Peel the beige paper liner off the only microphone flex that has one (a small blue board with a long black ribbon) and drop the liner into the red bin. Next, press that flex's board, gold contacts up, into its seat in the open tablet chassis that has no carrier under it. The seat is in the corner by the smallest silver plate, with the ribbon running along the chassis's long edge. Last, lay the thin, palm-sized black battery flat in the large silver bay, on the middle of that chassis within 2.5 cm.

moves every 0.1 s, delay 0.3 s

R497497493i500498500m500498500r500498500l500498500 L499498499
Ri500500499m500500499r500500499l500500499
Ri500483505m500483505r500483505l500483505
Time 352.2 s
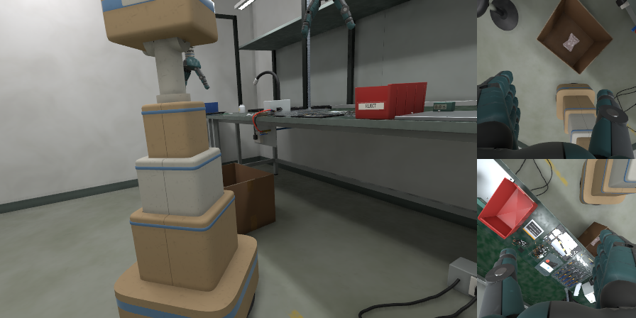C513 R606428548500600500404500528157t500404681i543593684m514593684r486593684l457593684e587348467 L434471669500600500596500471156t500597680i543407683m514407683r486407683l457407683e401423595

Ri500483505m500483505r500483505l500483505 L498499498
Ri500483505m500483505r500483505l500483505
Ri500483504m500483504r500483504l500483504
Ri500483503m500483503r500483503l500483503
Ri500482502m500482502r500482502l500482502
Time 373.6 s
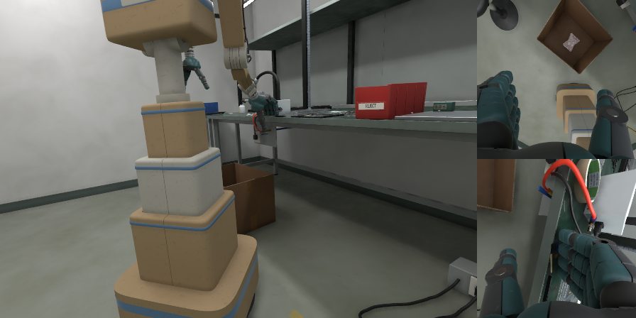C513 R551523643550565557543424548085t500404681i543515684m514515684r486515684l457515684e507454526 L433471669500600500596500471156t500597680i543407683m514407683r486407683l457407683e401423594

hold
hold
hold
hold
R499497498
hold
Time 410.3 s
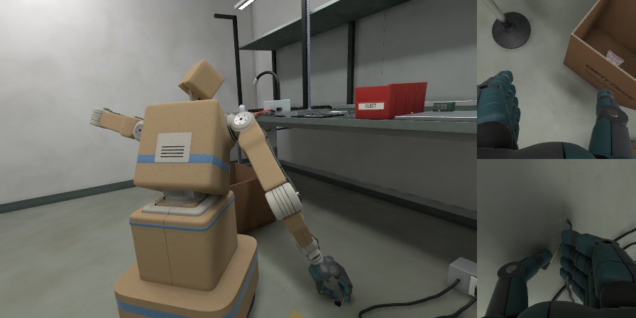C513 R600707486550586496586450494016t500477680i543519683m514519683r486519683l457519683e539584448 L377601675513590542596500471156t500597680i543407683m514407683r486407683l457407683e320508588

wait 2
R501499500500499500500
R501500501
hold
R500500500
R500500500
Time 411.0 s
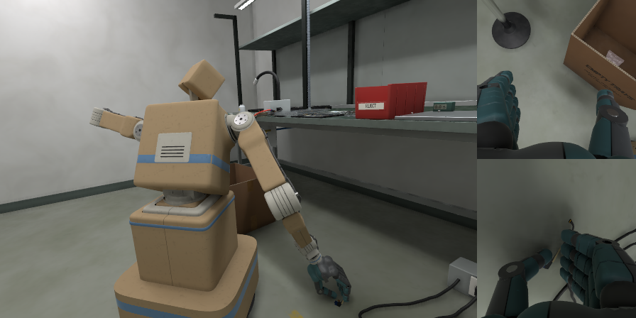C513 R599707486550587497586450494015t500478680i543519683m514519683r486519683l457519683e538584447 L377601675513590542596500471156t500597680i543407683m514407683r486407683l457407683e320508588

hold
R500499500t500496500i500503500m500503500r500503500l500503500
R500494500t500489500i500509500m500509500r500509500l500509500
R501489500500500501500t500481500i500514500m500514500r500514500l500514500
R502489500500496505500t500481500i500517500m500517500r500517500l500517500
R502491500499491509500t500481500i500518500m500518500r500518500l500518500
R503493501498488510500t500482500i500518500m500518500r500518500l500518500
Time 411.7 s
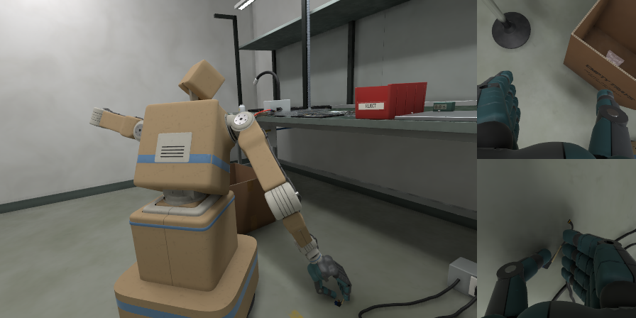C513 R599706487550587497587450495025t500473680i543524683m514524683r486524683l457524683e538584447 L377601675513590542596500471156t500597680i543407683m514407683r486407683l457407683e320508588

R503494501498488511500t500481500i500518500m500518500r500518500l500518500
R503494501498488512500t500480500i500519500m500519500r500519500l500519500
R503494501498488512500t500479500i500519500m500519500r500519500l500519500
R504494502498488512500t500479500i500519500m500519500r500519500l500519500
R504494502498489512500t500479500i500517500m500517500r500517500l500517500
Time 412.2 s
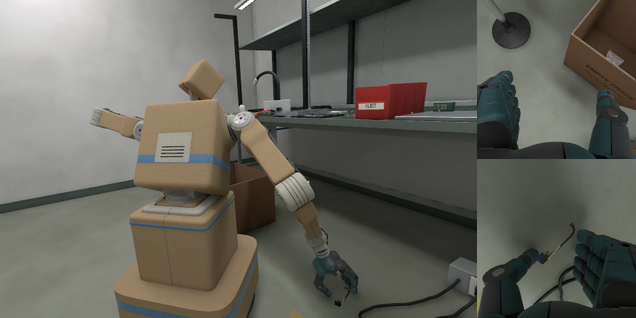C513 R600702487534594501593466513077t500448681i543551683m514551683r486551683l457551683e547575445 L377601675513590542596500471156t500597680i543407683m514407683r486407683l457407683e320508588

R503494502498489512500t500481500i500514500m500514500r500514500l500514500
R503494502498488512500t500482499i500515500m500515500r500515500l500515500
R504494502498488512500
R503494502499489511500
R501496502500493506500
